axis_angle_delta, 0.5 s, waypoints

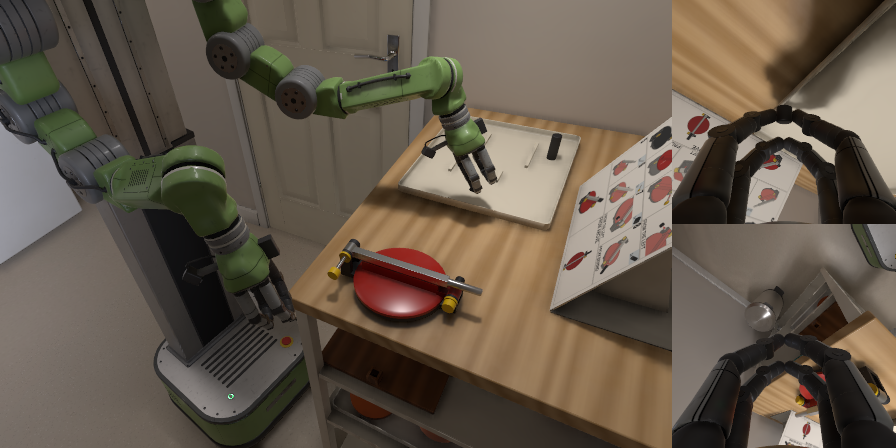R 554 -161 117, 32 9 -94, -73 66 -18, 0, tips 18 -6 147, 18 8 147, -18 7 147, -18 -7 147. L 639 389 85, 44 12 -89, -66 71 -23, 14, tips 19 15 147, 18 -15 146, -18 -6 146, -18 6 146. Base. Camera 941 -424 671, -52 56 -64, 77 63 -7

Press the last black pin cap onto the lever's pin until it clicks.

right position: -0.6 4.2 -0.9; rotation: 0.41 0.17 -0.90 50.9; thumb: 0.0 0.6 -0.1; index: 0.0 -0.7 -0.2; middle: 0.0 -0.8 -0.3; ring: 0.0 0.9 -0.3
left position: -6.5 -12.0 -0.3; rotation: -0.70 0.17 0.70 31.8; gripper: 0.1; thumb: 0.0 -0.4 -0.1; index: 0.0 0.7 -0.2; middle: 0.0 0.6 -0.2; ring: 0.0 -0.6 -0.2
base: 0.0 0.0 0.0
